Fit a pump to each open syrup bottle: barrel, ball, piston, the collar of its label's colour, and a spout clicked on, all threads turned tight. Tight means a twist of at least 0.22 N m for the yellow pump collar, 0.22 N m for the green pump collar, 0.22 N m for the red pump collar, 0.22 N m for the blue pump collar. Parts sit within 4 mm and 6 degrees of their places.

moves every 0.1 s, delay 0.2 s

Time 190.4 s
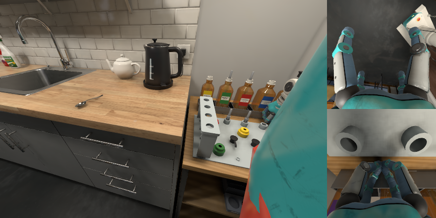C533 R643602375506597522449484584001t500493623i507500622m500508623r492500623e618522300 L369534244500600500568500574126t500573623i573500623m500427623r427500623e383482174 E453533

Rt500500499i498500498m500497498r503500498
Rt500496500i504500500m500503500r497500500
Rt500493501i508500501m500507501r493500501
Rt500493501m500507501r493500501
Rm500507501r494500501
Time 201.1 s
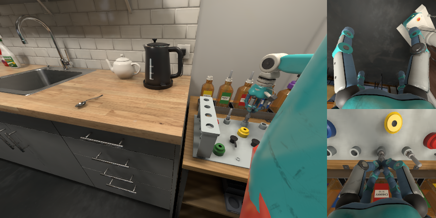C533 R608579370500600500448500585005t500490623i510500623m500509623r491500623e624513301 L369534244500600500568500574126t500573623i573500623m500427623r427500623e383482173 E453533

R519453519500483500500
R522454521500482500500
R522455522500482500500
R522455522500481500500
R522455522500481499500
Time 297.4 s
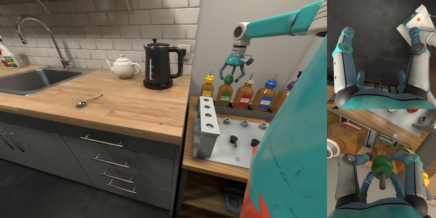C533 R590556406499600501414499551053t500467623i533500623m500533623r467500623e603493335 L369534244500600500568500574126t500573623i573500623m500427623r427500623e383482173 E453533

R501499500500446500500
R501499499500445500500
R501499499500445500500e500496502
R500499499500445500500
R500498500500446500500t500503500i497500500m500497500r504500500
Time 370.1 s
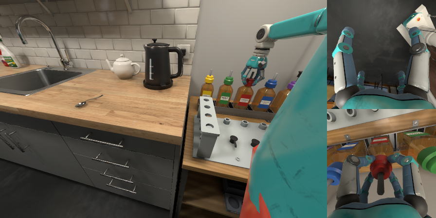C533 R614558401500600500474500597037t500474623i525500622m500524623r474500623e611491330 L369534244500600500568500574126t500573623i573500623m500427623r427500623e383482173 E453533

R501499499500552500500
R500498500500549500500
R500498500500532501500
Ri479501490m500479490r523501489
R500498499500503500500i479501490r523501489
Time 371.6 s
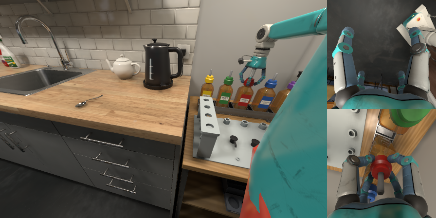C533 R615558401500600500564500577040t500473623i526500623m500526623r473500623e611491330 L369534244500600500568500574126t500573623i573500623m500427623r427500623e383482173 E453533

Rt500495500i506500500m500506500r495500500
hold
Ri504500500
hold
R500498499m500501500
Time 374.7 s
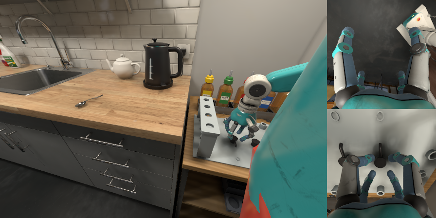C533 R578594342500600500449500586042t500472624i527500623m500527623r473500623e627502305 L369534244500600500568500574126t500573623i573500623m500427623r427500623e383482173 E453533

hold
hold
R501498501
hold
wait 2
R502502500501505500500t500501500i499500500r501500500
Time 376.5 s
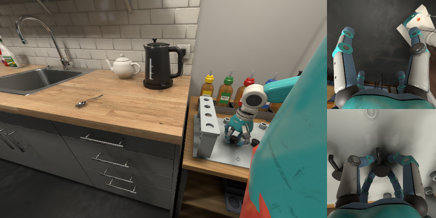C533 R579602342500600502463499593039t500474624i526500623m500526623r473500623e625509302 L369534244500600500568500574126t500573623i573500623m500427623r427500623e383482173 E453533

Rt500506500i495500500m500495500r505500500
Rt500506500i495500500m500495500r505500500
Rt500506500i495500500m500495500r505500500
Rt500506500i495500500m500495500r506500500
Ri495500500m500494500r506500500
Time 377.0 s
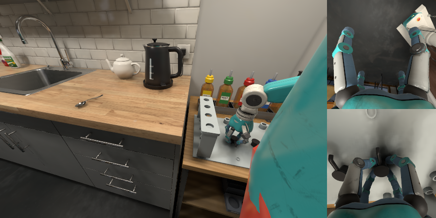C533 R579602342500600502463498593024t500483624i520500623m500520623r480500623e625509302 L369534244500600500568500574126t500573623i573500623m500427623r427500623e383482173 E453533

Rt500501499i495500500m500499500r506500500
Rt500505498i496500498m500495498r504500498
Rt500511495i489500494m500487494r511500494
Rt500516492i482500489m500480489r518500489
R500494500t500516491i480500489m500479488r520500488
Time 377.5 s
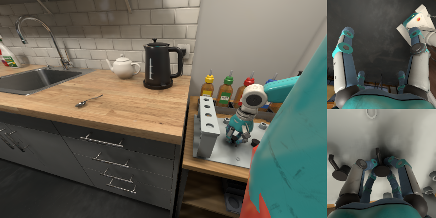C533 R579602342500600502463498593018t500485624i516500624m500517624r485500624e625509302 L369534244500600500568500574126t500573623i573500623m500427623r427500623e383482173 E453533

R500485500i481500489
R500474506
R499465515500499500500
R498461525
R498461531499498500500
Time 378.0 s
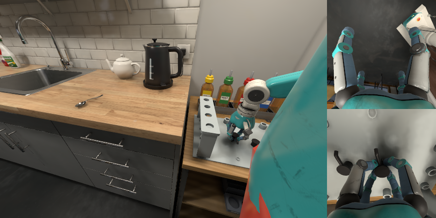C533 R579596344500600502463498593015t500487624i514500623m500516623r486500623e626505303 L369534244500600500568500574126t500573623i573500623m500427623r427500623e383482174 E453533

R498461535500498500500
R498462536500498500500
R497462535500497500500
R497462535
R498462535500498500500
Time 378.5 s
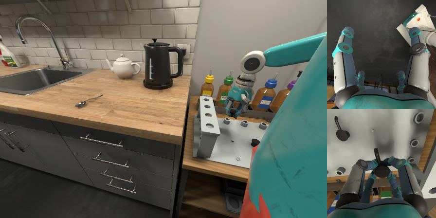C533 R578576360500600501460499591015t500487624i514500623m500516623r486500623e625493313 L369534244500600500568500574126t500573623i573500623m500427623r427500623e383482173 E453533

R498462536500498499500
R497462536500497499500
R497462535
R498462536501498500500
R498464537501498500500
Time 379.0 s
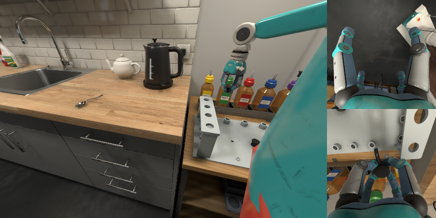C533 R576556379500600501455499589015t500487624i514500623m500516623r486500623e618485323 L369534244500600500568500574126t500573623i573500623m500427623r427500623e383482173 E453533

R498467540501498500500
R498472543501497500500
R498481544
R497490542500498500500
R497497535
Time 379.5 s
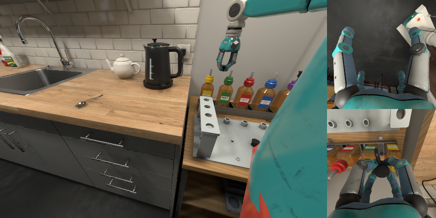C533 R574538400500600502451499587015t500487624i514500623m500516623r486500623e606482335 L369534244500600500568500574126t500573623i573500623m500427623r427500623e383482173 E453533

R497501525501499500500
R499502514
R500500506
hold
hold
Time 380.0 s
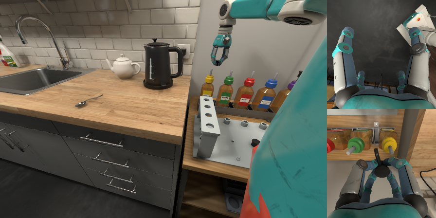C533 R573538416500600501449499586015t500487624i514500623m500516623r486500623e589486345 L369534244500600500568500574126t500573623i573500623m500427623r427500623e383482173 E453533

hold
R496500496500505500500
R491502492500510500500
R487503490500514500500
R487503490500515500500
R490505492500511501500
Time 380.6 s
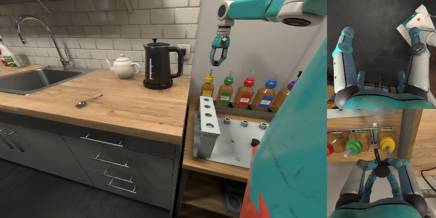C533 R571538415500600501455499589015t500487624i514500623m500516623r486500623e589487344 L369534244500600500568500574126t500573623i573500623m500427623r427500623e383482173 E453533

R494508495500506501500
R497508498
R500508499
hold
hold
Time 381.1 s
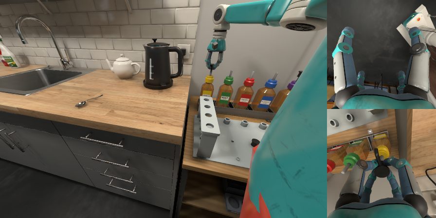C533 R566542412500600501471499596015t500487624i514500623m500516623r486500623e591489343 L369534244500600500568500574126t500573623i573500623m500427623r427500623e383482173 E453533

hold
hold
R500502500t500518489i477500486m500475484r523500485
R500505500t500528479i465500471m500463468r535500470
R501507500t500534470i459500458m500457455r541500457
R501509499t500534470i459500458r541500457
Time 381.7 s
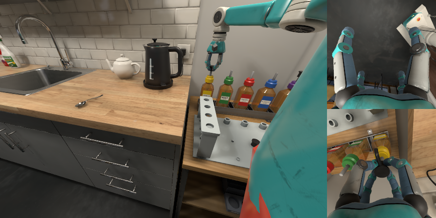C533 R566544412500600501471499596015t500488624i514500623m500516623r486500623e591490343 L369534244500600500568500574126t500573623i573500623m500427623r427500623e383482173 E453533

R501514499r541500458
R501517500r541500459
R501517500m500458457r541500458
R501516500
R501510500
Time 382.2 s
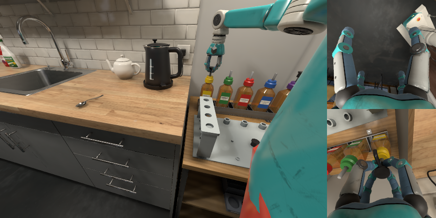C533 R566545413499600503471497596013t500489623i513500621m500515622r487500622e590491344 L369534244500600500568500574126t500573623i573500623m500427623r427500623e383482174 E453533

R501504500
R501499500
R500495500
R500493499
R501492499
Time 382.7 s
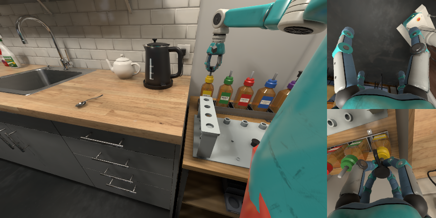C533 R566545412500600501471499596013t500489623i513500621m500515622r487500622e590491343 L369534244500600500568500574126t500573623i573500623m500427623r427500623e383482173 E453533

hold
hold
hold
hold
R500499500501504500500
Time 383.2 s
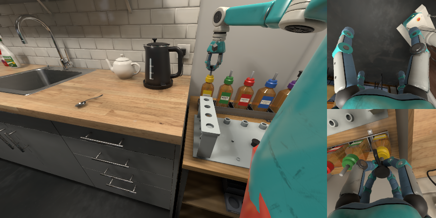C533 R566544412500600501471499596013t500489623i513500621m500515622r487500622e591490343 L369534244500600500568500574126t500573623i573500623m500427623r427500623e383482173 E453533

R500502500501507500500t500527479i465500471m500464470r535500470
R500502499500505500500t500510495i486500493m500485493r514500493
Rt500499500i501500500m500501500r499500500
Rt500498500i502500500m500502500r498500500
Rt500497499i502500499m500502499r498500499
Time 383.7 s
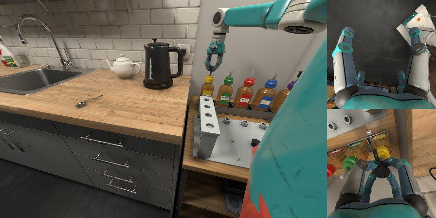C533 R566544412500600502477498597014t500488623i514500622m500515622r486500622e590491343 L369534244500600500568500574126t500573623i573500623m500427623r427500623e383482173 E453533

R501499499t500497499i503500499m500503499r497500499
Rt500486500i513500500m500512500r487500500
Ri513500501r487500501
Rt500490500i509500501m500508501r491500501
hold
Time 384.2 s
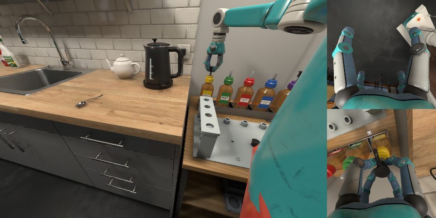C533 R566544412500600501477499597026t500482623i519500622m500520622r481500622e590491343 L369534244500600500568500574126t500573623i573500623m500427623r427500623e383482173 E453533

R501497499
R501489500
R501480500
R503471494500499500500
R507468485m500499500e520480492
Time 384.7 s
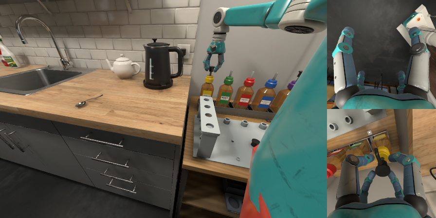C533 R566543412500600501477499597043t500472623i528500623m500529623r472500623e591490343 L369534244500600500568500574126t500573623i573500623m500427623r427500623e383482173 E453533

R512479474500498500500t500504499i494500499m500493498r506500499e532474485
R515494466500497500500t500499500i501500500m500499500r500500501e537476479
R515505462499496500500t500500501i501500500r499500500e537481475
R514511463499496501500t500499501i502500501m500503501e532492475
R513517463499496501500e529508475
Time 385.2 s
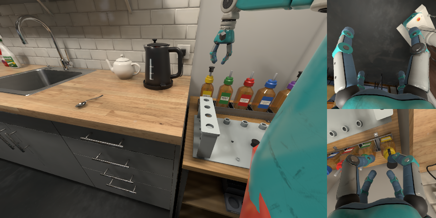C533 R570533403501600502474498597038t500473622i526500622m500525622r475500623e603480337 L369535244500600500568500574126t500573623i573500623m500427623r427500623e383482174 E453533

R515523463499496500500r499500500e527517474
R518529462499496500500e525519473
R517533463499496500500
R516534464500496500500
R515534464500495500500
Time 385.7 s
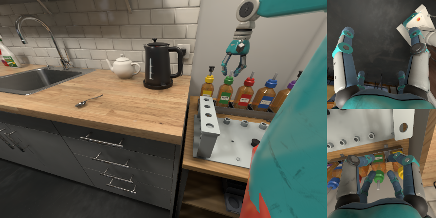C533 R578543383500600501467499594042t500472623i528500623m500528623r472500623e619483323 L369534244500600500568500574126t500573623i573500623m500427623r427500623e383482173 E453533

R515535464499495500500
R515535465499496500500
R515535465500496500500
R515534464500495500500
R515534464500496500500
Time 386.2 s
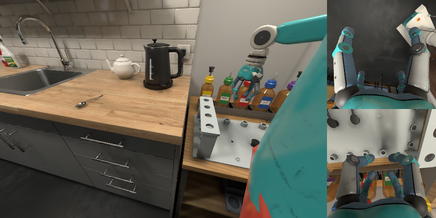C533 R587562364500600501460499591042t500472623i528500623m500528623r472500623e629491308 L369535244500600500568500574126t500573623i573500623m500427623r427500623e383482174 E453533

R515534465500496501500
R514535466499496501500
R513535468499496500500
R512534472500496500500
R509528480
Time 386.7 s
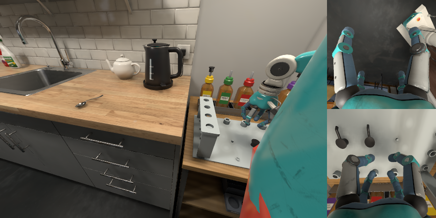C533 R595581345499600501452499588042t500472623i528500623m500528623r472500623e634497292 L369535244500600500568500574126t500573623i573500623m500427623r427500623e383482174 E453533

R505520490500499500500
R501510497
hold
R500499500
hold
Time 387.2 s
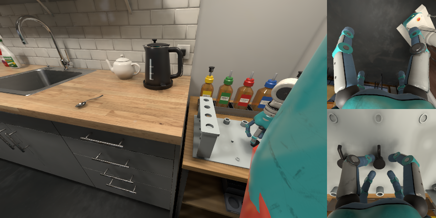C533 R598595336499600500449499586042t500472623i528500623m500528623r472500623e634503286 L369535244500600500568500574126t500573623i573500623m500427623r427500623e383482173 E453533

R501500500t500501500i499500500m500499500
R504507502501500499500t500505499i493500498m500493498r506500499
R507514503501501499500t500501500i499500500m500499500r502500500
R505516502
R502515501m500502501
R500509500
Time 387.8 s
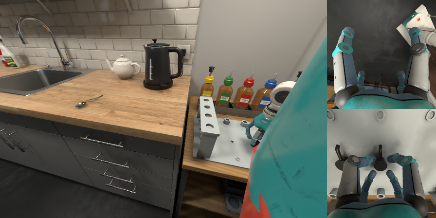C533 R600598337501600501449499586036t500475623i524500622m500524622r475500622e633505286 L369535244500600500568500574126t500573623i573500623m500427623r427500623e383482173 E453533

hold
hold
Rt500504500i496500500m500495500r503500500
Rt500505500i495500500r504500501
Rt500505500i495500500m500494500
Rt500505500i495500500m500494500r505500500
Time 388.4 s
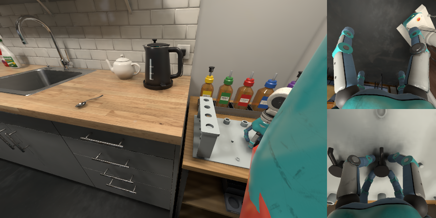C533 R600602337500600501450499586038t500474623i526500623m500526623r475500623e631508286 L369535244500600500568500574126t500573623i573500623m500427623r427500623e383482173 E453533

Rt500505500i495500500m500494500r506500500
Rt500505500i495500500m500494500r506500500
Rt500505500i495500500m500494500r506500500
Rt500505500i495500500m500494500r506500500
Rt500500499i494500500m500499500
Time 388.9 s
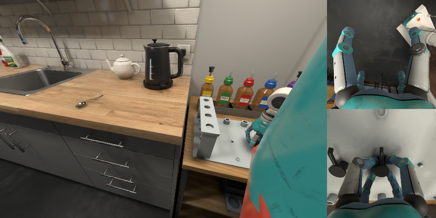C533 R600602337500600501450499586022t500482623i519500623m500517624r482500624e631508286 L369535244500600500568500574126t500573623i573500623m500427623r427500623e383482173 E453533

Rt500504498i495500498m500493497r506500497
Rt500509495i488500493m500485492r513500492
Rt500515493i481500489m500479488r520500488
R500497500t500515492i480500488m500479487r520500488
R500488500
R501477502m500480488
